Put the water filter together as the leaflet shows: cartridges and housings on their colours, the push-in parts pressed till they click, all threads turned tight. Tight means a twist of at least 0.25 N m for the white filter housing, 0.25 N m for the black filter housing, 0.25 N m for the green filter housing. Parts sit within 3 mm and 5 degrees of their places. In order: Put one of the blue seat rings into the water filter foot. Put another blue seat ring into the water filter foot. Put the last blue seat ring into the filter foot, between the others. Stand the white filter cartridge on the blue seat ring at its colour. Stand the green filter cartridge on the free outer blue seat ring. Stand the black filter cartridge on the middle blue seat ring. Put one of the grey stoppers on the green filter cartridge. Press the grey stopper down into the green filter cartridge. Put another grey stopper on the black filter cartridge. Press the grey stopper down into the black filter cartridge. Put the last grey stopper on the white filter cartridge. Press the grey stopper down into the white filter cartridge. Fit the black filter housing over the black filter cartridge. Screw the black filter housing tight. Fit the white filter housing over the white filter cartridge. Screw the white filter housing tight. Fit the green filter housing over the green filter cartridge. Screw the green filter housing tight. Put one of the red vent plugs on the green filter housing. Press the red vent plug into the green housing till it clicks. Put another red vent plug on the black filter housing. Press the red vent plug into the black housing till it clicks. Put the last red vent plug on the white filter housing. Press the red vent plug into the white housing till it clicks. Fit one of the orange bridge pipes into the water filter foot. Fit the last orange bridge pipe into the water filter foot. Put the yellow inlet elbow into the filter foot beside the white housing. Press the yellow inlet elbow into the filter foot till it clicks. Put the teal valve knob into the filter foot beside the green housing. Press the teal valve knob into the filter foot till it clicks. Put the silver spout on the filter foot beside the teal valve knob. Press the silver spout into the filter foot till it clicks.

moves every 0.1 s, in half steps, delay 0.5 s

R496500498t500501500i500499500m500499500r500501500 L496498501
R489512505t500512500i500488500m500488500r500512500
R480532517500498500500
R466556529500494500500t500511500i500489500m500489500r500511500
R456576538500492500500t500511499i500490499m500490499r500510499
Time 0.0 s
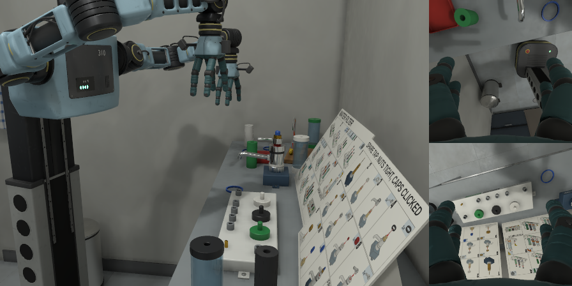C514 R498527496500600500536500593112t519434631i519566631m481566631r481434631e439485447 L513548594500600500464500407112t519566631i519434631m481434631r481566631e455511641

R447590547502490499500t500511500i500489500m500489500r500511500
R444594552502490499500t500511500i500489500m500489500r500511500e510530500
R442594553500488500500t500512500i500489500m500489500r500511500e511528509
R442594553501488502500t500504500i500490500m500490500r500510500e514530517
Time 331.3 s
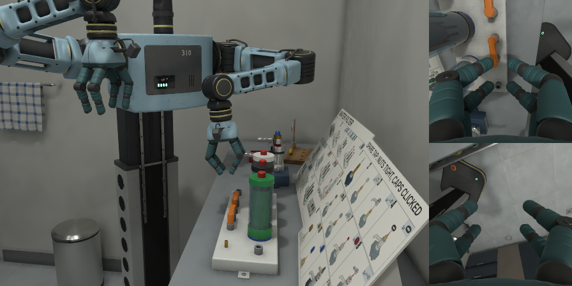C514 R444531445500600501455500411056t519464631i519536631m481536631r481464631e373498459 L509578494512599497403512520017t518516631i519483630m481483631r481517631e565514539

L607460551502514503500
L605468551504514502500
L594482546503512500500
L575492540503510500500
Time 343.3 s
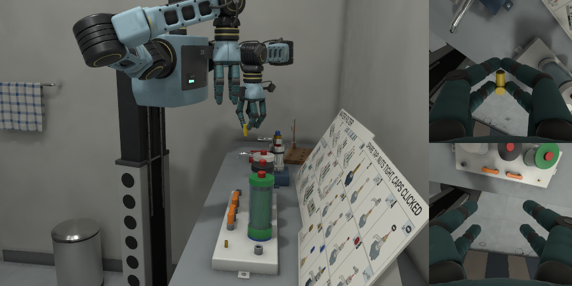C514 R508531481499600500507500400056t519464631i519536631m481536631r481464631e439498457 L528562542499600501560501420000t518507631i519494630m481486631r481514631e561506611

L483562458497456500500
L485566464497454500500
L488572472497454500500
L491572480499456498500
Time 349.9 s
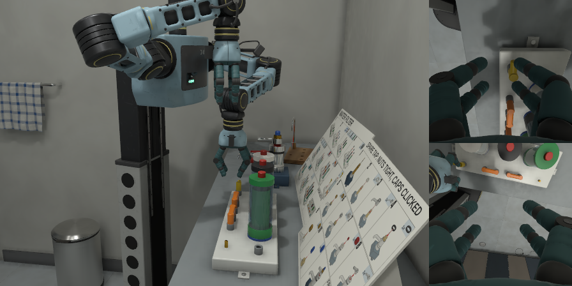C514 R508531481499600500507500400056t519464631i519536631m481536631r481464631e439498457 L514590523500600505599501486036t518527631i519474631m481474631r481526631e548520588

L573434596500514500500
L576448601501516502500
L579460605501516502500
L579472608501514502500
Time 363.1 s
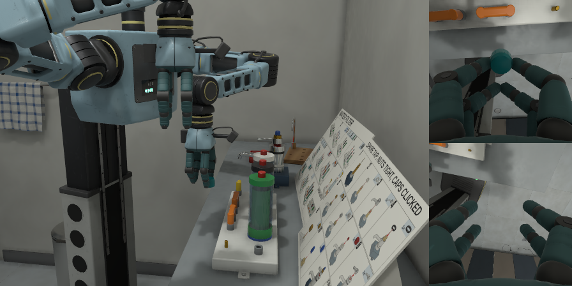C514 R485531410499600500506500400056t519464631i519536631m481536631r481464631e416498386 L493580468500600500480500402022t518519631i519481631m481494627r481507627e535516531

L532538406498518501500
L540546403497518500500
L544552413497520500500
L538556436497516500500
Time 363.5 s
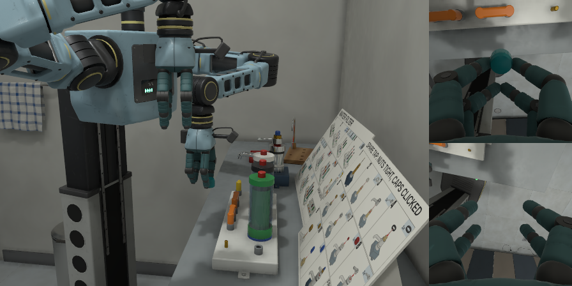C514 R485531410499600500506500400056t519464631i519536631m481536631r481464631e416498386 L493582467500600500478500402022t518519631i519481631m481494627r481507627e534517529

L528554460497514500500
L515538482
L507518495
hold
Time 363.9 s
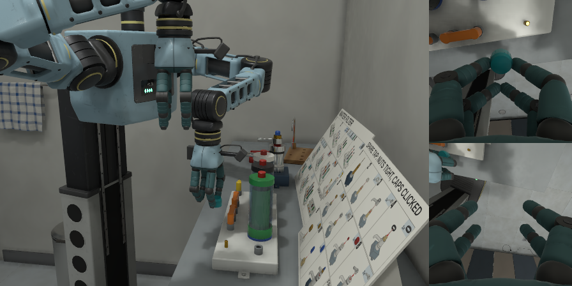C514 R485531409499600500506500400056t519464631i519536631m481536631r481464631e416498386 L499589450499600501468501405022t518519631i519481631m481494627r481507627e526521519

hold
hold
L498510497499500498500
L495520493
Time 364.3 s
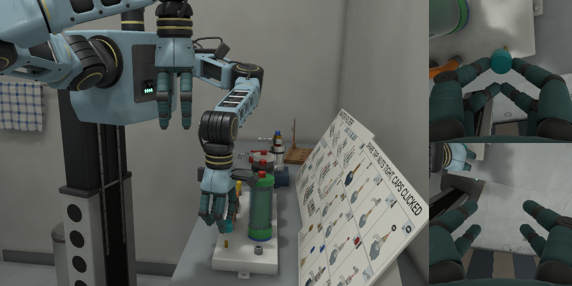C514 R485531410499600500506500400056t519464631i519536631m481536631r481464631e416498386 L504598443499600501461501408022t518519631i519481631m481494627r481507627e522525515

L495528493499500498500
L496526498
L498524501
L500522503
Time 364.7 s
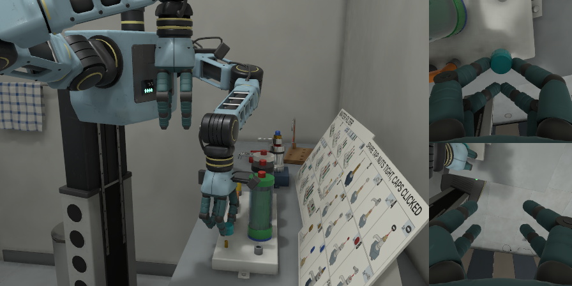C514 R485531410499600500506500400056t519464631i519536631m481536631r481464631e416498386 L504598442500600500461500408022t518519631i519481631m481494627r481507627e522525515

L500516503
hold
hold
hold
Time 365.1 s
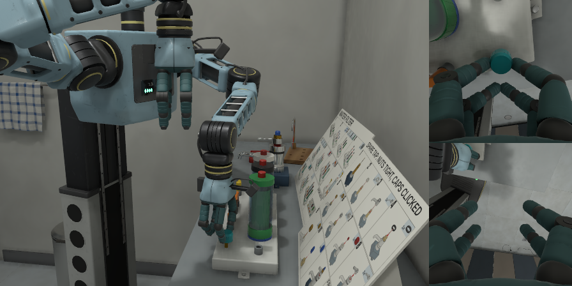C514 R485531409499600500506500400056t519464631i519536631m481536631r481464631e416498386 L503603441500600500461500408022t518519631i519481631m481494627r481507627e520528514

Lt500491498i500513496m500502499r500497499
Lt500497500i500505499m500501500r500499500
Lt500501500i500499500m500499500r500501500
L500494503t500503499i500497499m500497500r500503500
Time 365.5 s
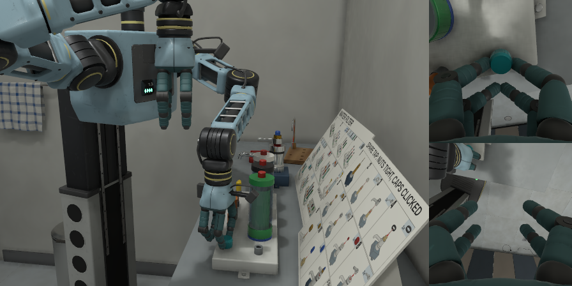C514 R485531410499600500506500400056t519464631i519536631m481536631r481464631e416498386 L503606441500600500461500408022t518519631i519481631m481494627r481507627e519529513

L500474503t500505499i500495499m500495500r500505500
L497456500t500510499i500490499m500484502r500515502
L489460478t500506500i500493500m500483503r500516503
L482476457i500497501m500486503r500514503
L481492459m500492502r500509502
Lm500495501
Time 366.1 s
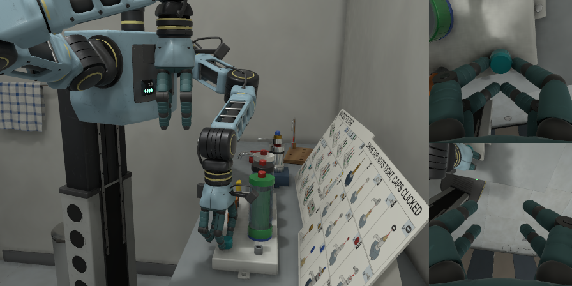C514 R485531410499600500506500400056t519464631i519536631m481536631r481464631e416498386 L504606441500600500461500408026t518521631i519479631m481492627r481508627e519529513

L497500495
hold
Lr500501500
hold
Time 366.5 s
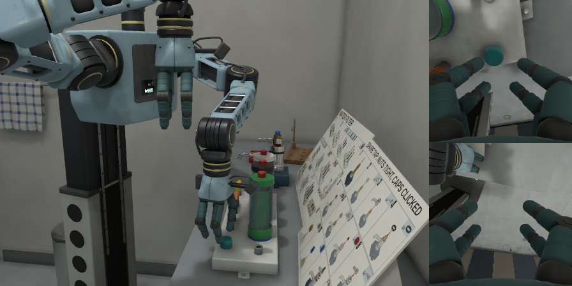C514 R485531410499600500506500400056t519464631i519536631m481536631r481464631e416498386 L502599437500600500461500408041t518529631i519471631m481477630r481523630e517526511

hold
L496498508500516500500
L494498512500532500500
L494498516500542500500
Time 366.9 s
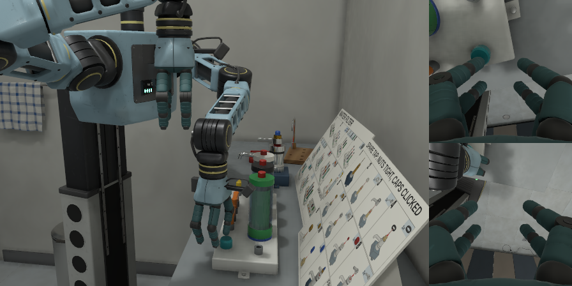C514 R485531410499600500506500400056t519464631i519536631m481536631r481464631e417498386 L501599434500600500461500408040t518529631i519472631m481472631r481527631e514526508

L494498516500544500500
L494498516500544500500
L495500513500542500500
L497502510500528500500
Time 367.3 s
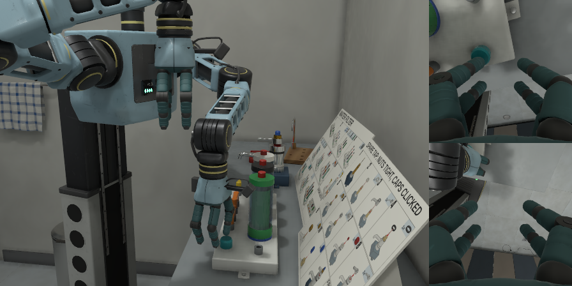C514 R485531409499600500506500400056t519464631i519536631m481536631r481464631e416498386 L501600434500600500459500409040t518529631i519472631m481472631r481528631e514526508

L499506506500514500500
L498514504
L498520504
L498528504
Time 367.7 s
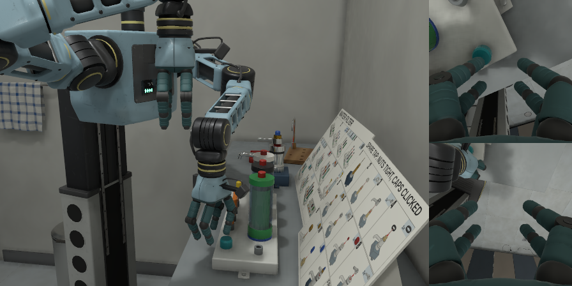C514 R485531410499600500506500400056t519464631i519536631m481536631r481464631e416498386 L500599437500600500436500423040t518529631i519472631m481472631r481528631e516526510

L500532503
L500534503500500503500
Li500499502
L498518501
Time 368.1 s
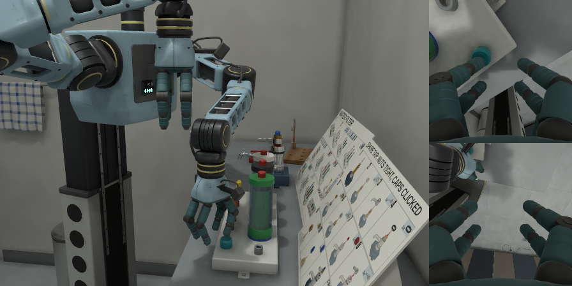C514 R485531410499600500506500400056t519464631i519536631m481536631r481464631e416498386 L500601438500600500427500432040t518529631i519472631m481472631r481528631e517526510

L498504501i500498504
L498486501i500498505
L500472503i500498505
L499474506
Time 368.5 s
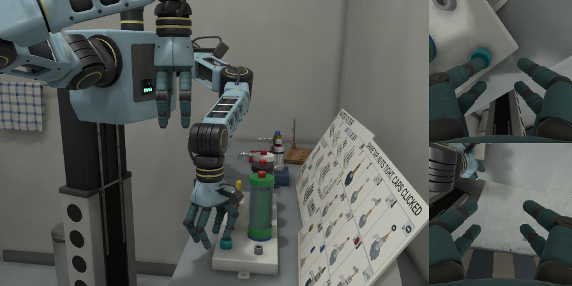C514 R485530410500600500506500400056t519464631i519536631m481536631r481464631e416498386 L500603438503600500427502432039t518529631i519473628m481472631r481528631e515527509

L499482506i500501500
Li500501498
hold
hold
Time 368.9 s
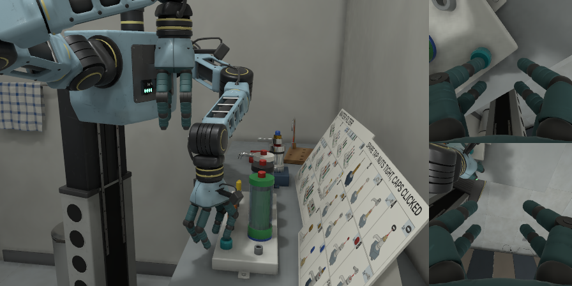C514 R485531409499600500506500400056t519464631i519536631m481536631r481464631e416498386 L500602437502600500427501432041t518529631i519472631m481472631r481528631e516526510

R498474501 L499474506500496500500t500495500i500506499m500505500r500495500
R498448501 L500446510500492500500t500490500i500505500
R498432504 L505416524500482500500t500496500i500505500
R499434506499500498500 L510398542498476501500t500496500i500505500m500504500r500495500
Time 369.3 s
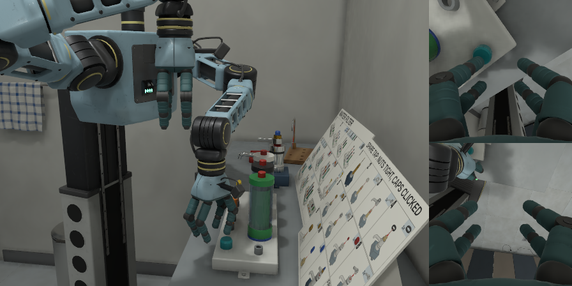C514 R485531410499600500506500400056t519464631i519536631m481536631r481464631e416498386 L500599438500600500427500432041t518529631i519472632m481472631r481528631e517525511

R500456507 L516394564497470500500t500497500i500505500m500504500r500495500
L523400581497468500500t501500500i500501500m500501500r500499500
R500494503 L528414598500466500500t500496499i500506498m500506498r500495498
L533428609501466502500t500499500i500501500m500502500r500498500
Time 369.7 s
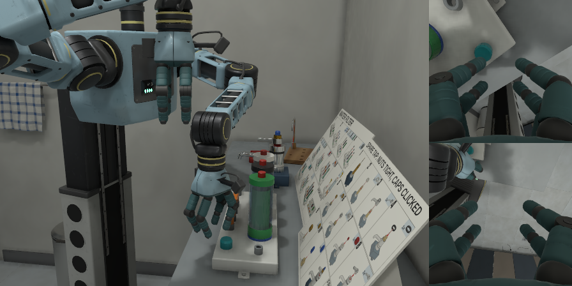C514 R485525409500600500506500400056t519464631i519536631m481536631r481464631e418496386 L500593438500600500429500429030t518522631i519476631m481476631r481524631e520521512

L534440618501466502500t500496499i500506499m500505499r500495499
R498498504 L536450624500468500500t500494498i500510497m500509497r500490497
L538460627500468500500t500501501i500499501m500498501r500502501
L540466629500466500500t500502501m500497501r500503501
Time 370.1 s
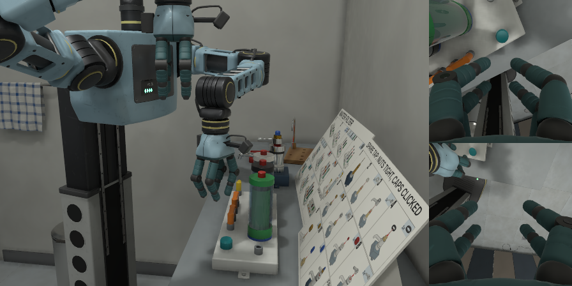C514 R485518410500600500506500400056t519464631i519536631m481536631r481464631e419494387 L503577447500600497441498419024t518520631i519480631m481479631r481520631e529514521

L541472628500466500500m500495502r500505502
L541476630501466502500
L542480629501466502500
L544484631502466499500
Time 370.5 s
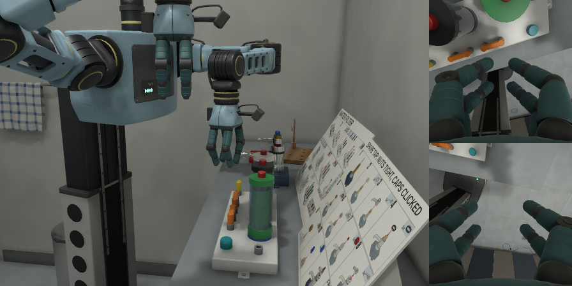C514 R485518409500600500506500400056t519464631i519536631m481536631r481464631e419494387 L509565467501600496459497409015t518516630i519485630m481484629r481515630e539508540

L544488631502468499500
L544488631502468499500
L545490630500468500500
L545492630500466500500
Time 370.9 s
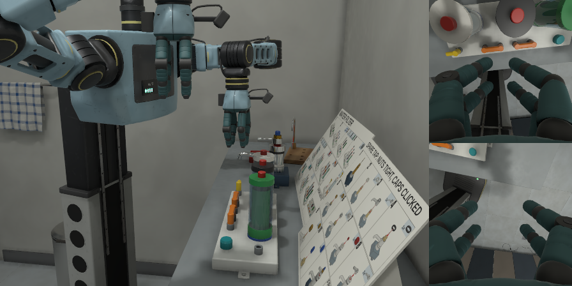C514 R485518410500600500506500400056t519464631i519536631m481536631r481464631e419494386 L517560489502600494478495403020t518518631i519482631m481482631r481518631e542506564

L545494630502466499500
L545496630502466499500
L547498629502466499500
L547498629502466499500
